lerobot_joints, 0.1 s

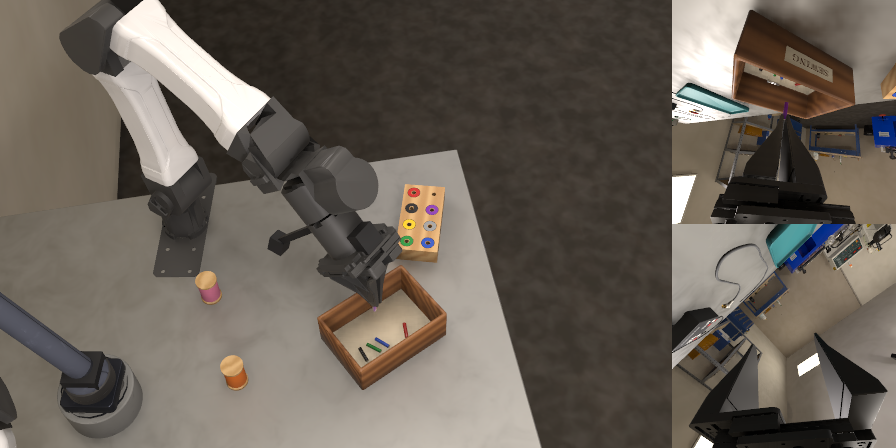R joints -57 -60 167 10 18 2, 270 -328 127, 95 27 -14, -18 87 46, 75. L joints 32 -9 127 20 88 -3, 355 109 87, 54 -38 -75, 59 81 1, 3. Camera 417 -472 1009, -10 60 -79, 100 5 -8
{"right_j1.pos": -57.5, "right_j2.pos": -60.0, "right_j3.pos": 166.8, "right_j4.pos": 10.1, "right_j5.pos": 18.5, "right_j6.pos": 2.3, "right_grip.pos": 100, "left_j1.pos": 32.1, "left_j2.pos": -8.6, "left_j3.pos": 127.5, "left_j4.pos": 20.0, "left_j5.pos": 87.8, "left_j6.pos": -3.0, "left_grip.pos": 4}

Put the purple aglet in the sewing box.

{"right_j1.pos": -57.5, "right_j2.pos": -60.0, "right_j3.pos": 166.8, "right_j4.pos": 10.1, "right_j5.pos": 18.5, "right_j6.pos": 2.3, "right_grip.pos": 100, "left_j1.pos": 32.1, "left_j2.pos": -7.9, "left_j3.pos": 127.5, "left_j4.pos": 20.1, "left_j5.pos": 87.7, "left_j6.pos": -3.2, "left_grip.pos": 0}
